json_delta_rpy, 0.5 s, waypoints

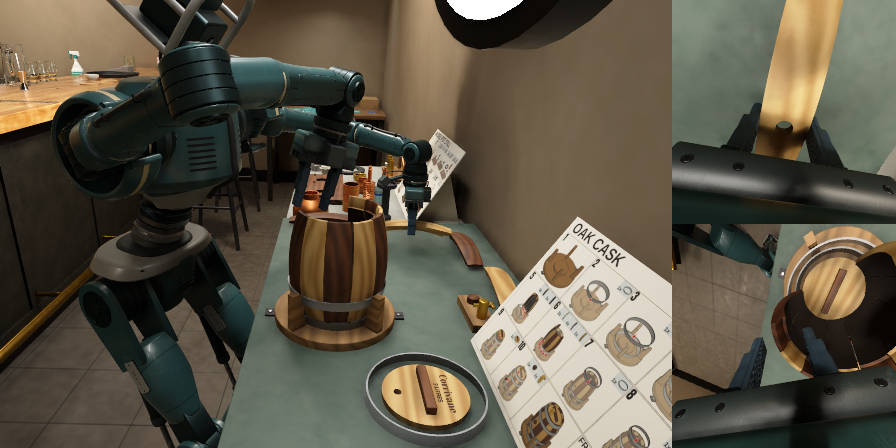R 358 -52 258, -18 -19 -97, 60 75 -26, 45. L 448 411 63, 2 -1 -100, -27 96 -2, 49. Base. Camera 705 -790 531, -35 87 -36, 92 38 4

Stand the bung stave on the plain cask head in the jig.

{"right": {"position": {"x": 40.1, "y": 54.0, "z": 18.9}, "rotation": {"roll": 6.4, "pitch": 14.1, "yaw": -32.9}, "grip": 0.42}, "left": {"position": {"x": -19.0, "y": -69.1, "z": 86.5}, "rotation": {"roll": -4.4, "pitch": -12.8, "yaw": -32.2}, "grip": 0.36}, "base": {"forward": -0.1, "left": -0.1, "turn_left": 0.0}}
